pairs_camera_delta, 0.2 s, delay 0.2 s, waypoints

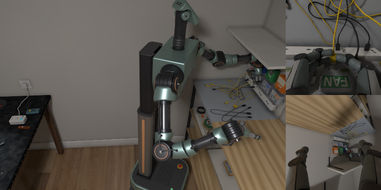R 511 176 1110, 58 11 81, -71 -42 57, 126, tips 0 -75 146, 12 74 147, -12 74 147. L 899 -103 1771, 13 79 60, -3 -60 80, 7, tips 0 14 129, 12 -8 129, -12 -13 131. Base. Camera 1096, 0 -80 -60

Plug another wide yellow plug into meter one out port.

R: position x=+1 y=+0 z=+0 rotation rx=+0.0 ry=+0.1 rz=+0.4 thumb thumb_x=+0 thumb_y=+0 thumb_z=+0 index index_x=+0 index_y=+0 index_z=+0 middle middle_x=+0 middle_y=+0 middle_z=+0 | L: position x=+10 y=-3 z=-2 rotation rx=+0.0 ry=+0.2 rz=-0.3 grip=-7 thumb thumb_x=+0 thumb_y=-19 thumb_z=-14 index index_x=+0 index_y=+13 index_z=-8 middle middle_x=+0 middle_y=+19 middle_z=-11 | base forward=+0 left=+1 turn_left=+0.0
